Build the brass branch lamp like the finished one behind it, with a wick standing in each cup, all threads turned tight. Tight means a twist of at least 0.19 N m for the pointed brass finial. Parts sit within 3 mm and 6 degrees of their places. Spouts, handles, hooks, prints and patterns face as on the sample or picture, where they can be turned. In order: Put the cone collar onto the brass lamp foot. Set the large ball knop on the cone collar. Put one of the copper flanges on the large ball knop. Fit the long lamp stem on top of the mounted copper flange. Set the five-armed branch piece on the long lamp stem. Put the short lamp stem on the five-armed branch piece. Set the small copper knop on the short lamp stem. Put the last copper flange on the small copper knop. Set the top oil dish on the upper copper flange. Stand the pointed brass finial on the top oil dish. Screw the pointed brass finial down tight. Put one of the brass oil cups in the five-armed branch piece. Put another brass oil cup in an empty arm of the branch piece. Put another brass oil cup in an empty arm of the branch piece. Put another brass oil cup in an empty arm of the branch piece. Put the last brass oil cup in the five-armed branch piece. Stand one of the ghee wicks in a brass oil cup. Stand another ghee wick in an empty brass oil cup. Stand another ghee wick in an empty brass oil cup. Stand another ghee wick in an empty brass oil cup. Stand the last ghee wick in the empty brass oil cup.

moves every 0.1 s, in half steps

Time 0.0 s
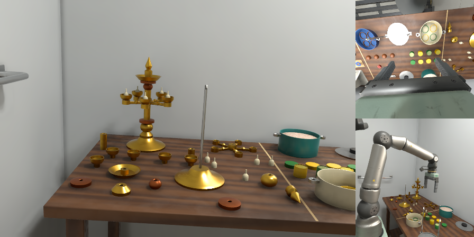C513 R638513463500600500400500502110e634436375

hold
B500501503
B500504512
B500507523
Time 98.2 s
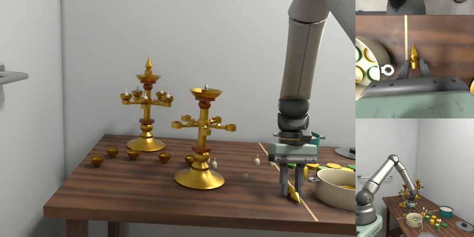C513 R577592449502597476400500492026e565460413

R496460500496492500500
R490444504492484498500
R485436507486474497500
R482436505483470496500
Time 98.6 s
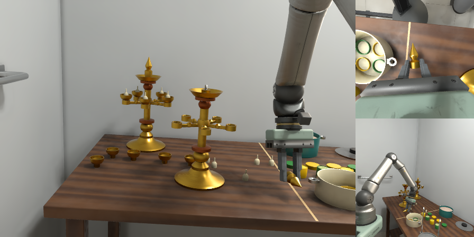C513 R575580450506595470402500480026e565457408

R482442502482468495500
R481446500482466495500e480500487
R481448500484466494500e480500487
R480450498485468491500
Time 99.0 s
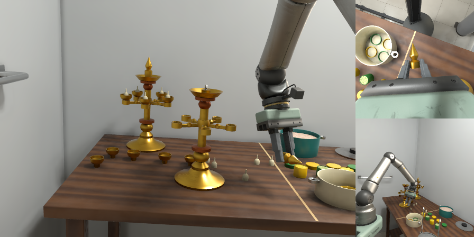C513 R571568450519590462410500456026e562456404

R480450498484468489500
R479450497484466489500
R481448496485466491500
R480448494485468488500
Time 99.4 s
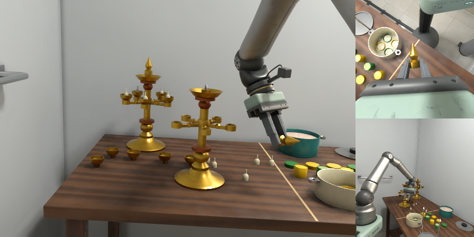C513 R566556449536583458425500434026e559455401

R479448492487468487500
R479446490489468486500
R481442488489468486500
R479444490489468483500
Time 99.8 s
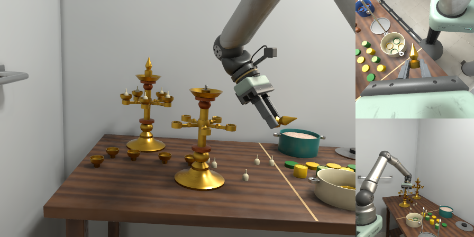C513 R562544447555575462443500418026e556454396

R476444489489466483500
R477444486492468484500
R477442486494468483500
R476444489493468481500
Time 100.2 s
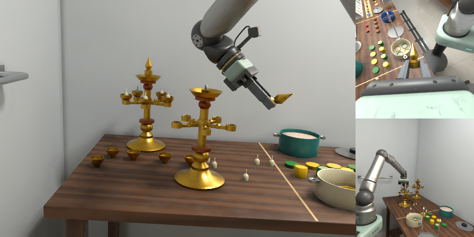C513 R557532444572565474466500406026e554451390

R476446489494468480500
R476448489496468479500
R475450490496468479500
R472454494496470479500
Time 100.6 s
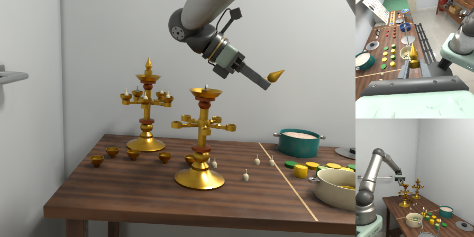C513 R551520442585552492490500400026e552450384

R473456495499470479500
R473458498502470477500
R473462503504470476500
R471470507503472475500
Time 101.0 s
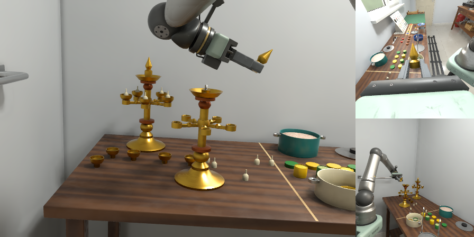C513 R545511442592536513514501401026e550449379

R471476511504472476500
R470484516506472475500
R471490521507474474500
R469500529509474473500
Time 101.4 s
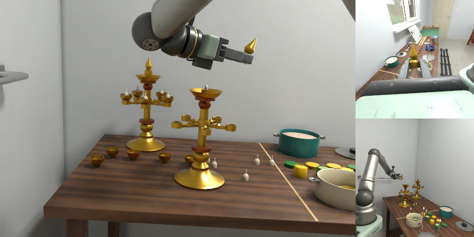C513 R539507445593518533534500406026e546452377

R469506534512474474500
R468512539514476474500
R467518545514478474500
R467526552516478473500
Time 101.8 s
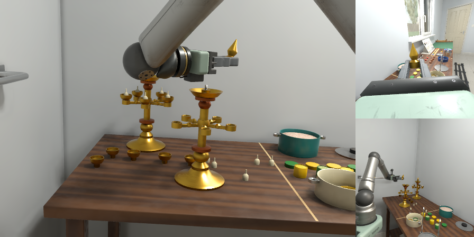C513 R531509454586495550550500414026e537458378

R466532555516478473500
R466536555517480475500
R468536554517482478500e444564509
R474528545512486485500e450558499
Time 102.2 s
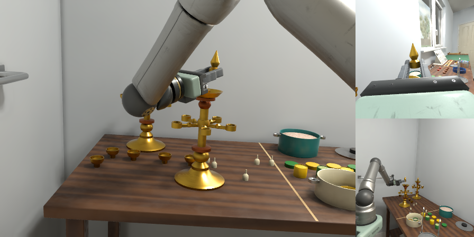C513 R524517466575472560563500422026e525471382

R480516529508492490500e468540499
R491508515
hold
hold
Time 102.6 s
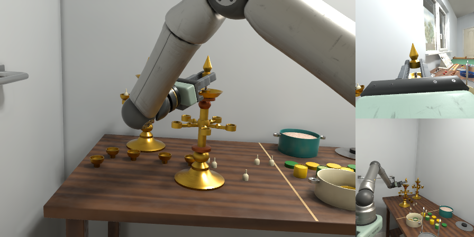C513 R521519470571467562566500424026e521477382

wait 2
R499502498
R498506497502500499500
R498508497
R499508498
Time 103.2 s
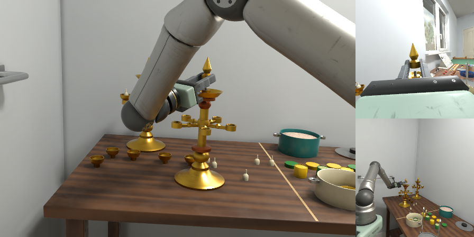C513 R521520470571466562566500424026e520478382

R500508500
R500508500
R500508500
R500508500
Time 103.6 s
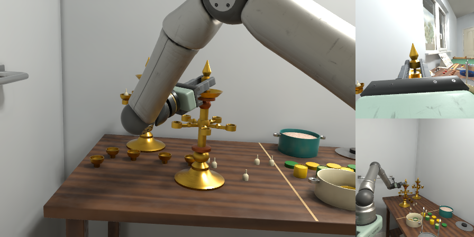C513 R521522470571466562566500424026e519479383

R500508500
R501510502
R501512502
R501514502
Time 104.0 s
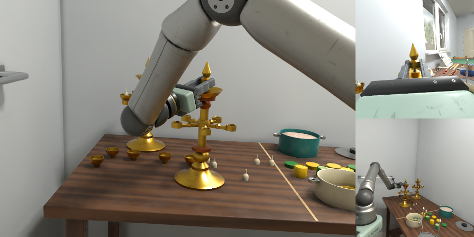C513 R520523470571466562566501425026e519480383

hold
R501516502
hold
hold
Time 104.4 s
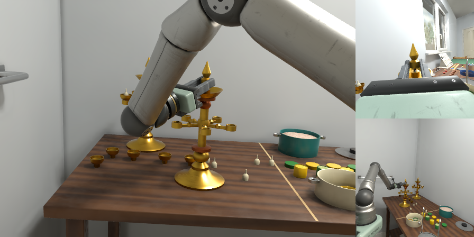C513 R520523470571466561566501425026e519480383

hold
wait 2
R501510502
R501504502
R501498502
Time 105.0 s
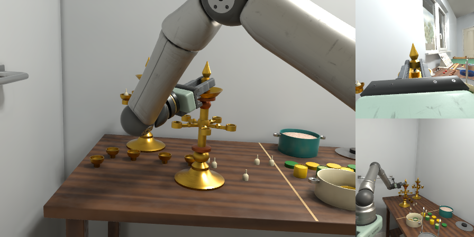C513 R521523470571466562566500424026e519480383

R502490503
R502486503
R504488502
R501492502
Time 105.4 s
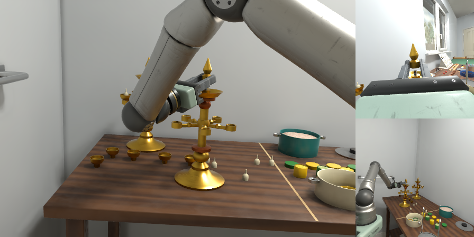C513 R521521470571466562566500424026e520478383

hold
hold
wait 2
R500504500
R500508500
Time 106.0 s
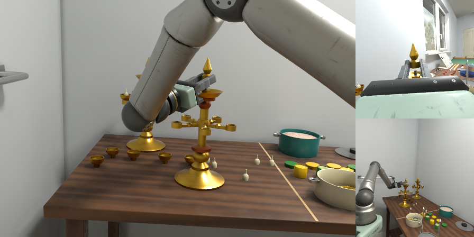C513 R521521470571466562566500424026e520478383

R500508500
R500508500
R500508500
R500508500
